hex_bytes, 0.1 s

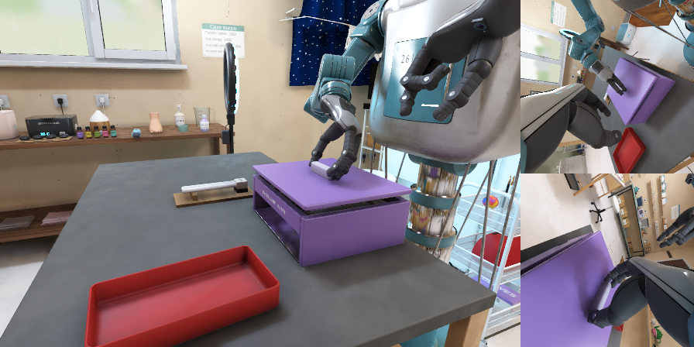R 125 152 542, -45 88 -17, 35 0 -94, 64, tips 16 8 125, 22 87 125, 4 87 125. L 203 28 367, -45 87 -17, 35 0 -93, 20, tips 15 -22 124, 15 -71 125, 6 -44 74. Base. Camera 1100, 0 30 96, 100 0 0

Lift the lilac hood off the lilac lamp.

7C47FE78B8008008007DB800800800800800800800800800800800800800800800CA2800800800800800800800800800800800800
